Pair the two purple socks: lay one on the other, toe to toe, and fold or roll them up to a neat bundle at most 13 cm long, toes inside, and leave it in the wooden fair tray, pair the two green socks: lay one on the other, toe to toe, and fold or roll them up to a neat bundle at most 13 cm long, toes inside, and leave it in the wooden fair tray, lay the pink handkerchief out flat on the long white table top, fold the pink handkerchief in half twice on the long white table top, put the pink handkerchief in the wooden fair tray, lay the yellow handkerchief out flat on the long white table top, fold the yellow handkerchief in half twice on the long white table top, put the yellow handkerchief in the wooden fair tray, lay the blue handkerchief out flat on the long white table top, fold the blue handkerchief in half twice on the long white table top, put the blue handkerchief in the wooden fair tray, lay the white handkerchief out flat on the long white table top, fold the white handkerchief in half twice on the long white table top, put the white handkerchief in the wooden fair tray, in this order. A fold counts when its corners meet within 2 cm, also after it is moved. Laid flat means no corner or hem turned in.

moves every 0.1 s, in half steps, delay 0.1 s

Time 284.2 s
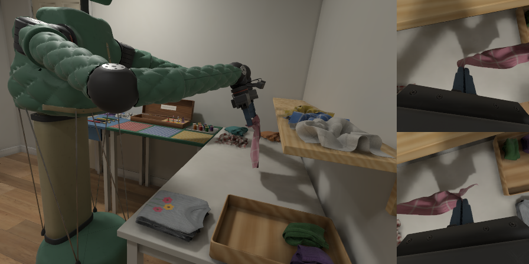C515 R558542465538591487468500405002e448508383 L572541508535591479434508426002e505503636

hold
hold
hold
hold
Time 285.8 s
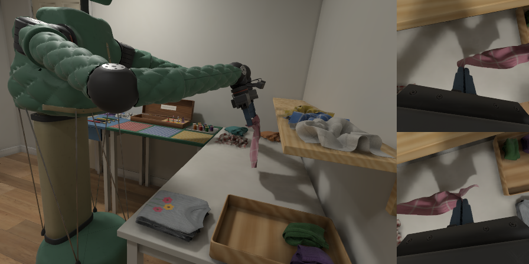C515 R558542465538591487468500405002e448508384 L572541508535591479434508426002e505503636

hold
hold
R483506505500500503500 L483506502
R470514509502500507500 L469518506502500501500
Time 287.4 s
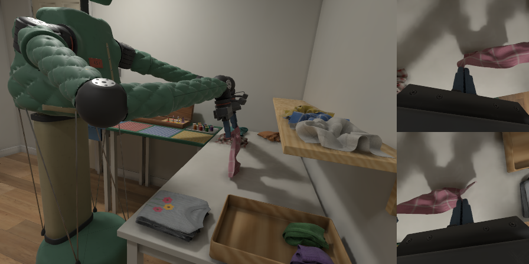C515 R536560472524597492468501405002e441519381 L551559514529594484433508426002e499510645

R466542511502500504500 L464540510
R463542511502500504500 L464540510503500503500
R463542511501500506500 L464542512503500503500
R464542510502500507500 L463542511503500503500
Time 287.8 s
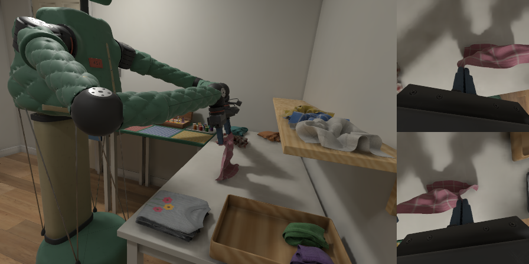C515 R529570475521598493468500405002e438524380 L544568517527595486433509426002e496513647

R463544511502500507500 L463542511503500503500
R464542510503500505500 L464542510502500504500e494514501
R464544510502500504500 L464542510
R464546510502500504500 L463544511503500503500
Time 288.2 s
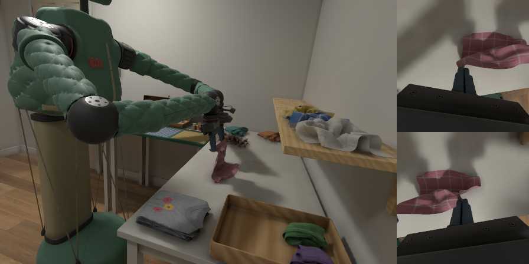C515 R522579477517598495468501405002e435530380 L536578519525596488433508426002e494516649

R463548511501500506500 L460548511
R464548510502500507500 L463544511503502503500
R464548512503500505500 L463544511503502503500
R463548511503500505500 L462544513503500503500
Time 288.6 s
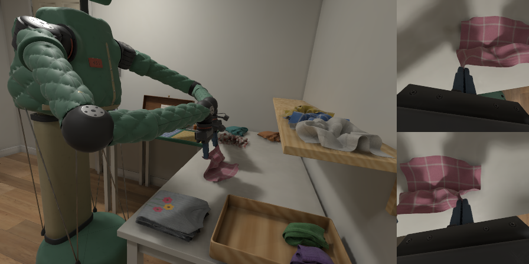C515 R515590480512599496468500405002e432536381 L529588522523597490432508427002e491521651

R463542511501498506500 L460540511503500503500
R460538511501498506500 L459538513503500503500
R459532513502500504500 L457532515
R459526513 L456528516
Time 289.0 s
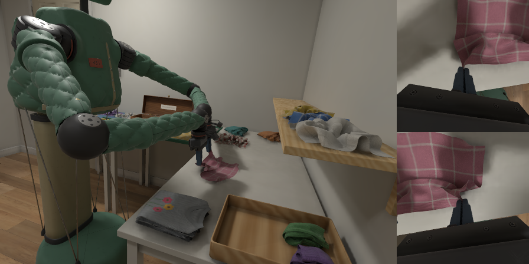C515 R508598482509600497469500405002e429540381 L522596524522597491432509427002e489523652

R457520512500500503500 L453522514
R458518510500500503500 L456518513e491506508
R475508506 L472510509
R489502501 L490500502
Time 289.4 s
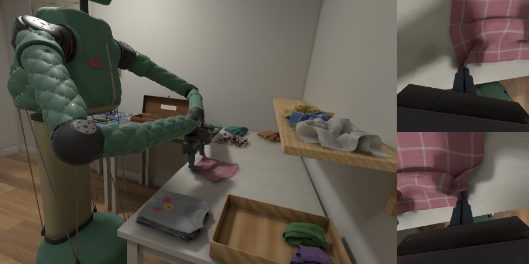C515 R499604485507600498468500405002e426544381 L512602528522597492432509427002e486525656

hold
R498498499
hold
hold
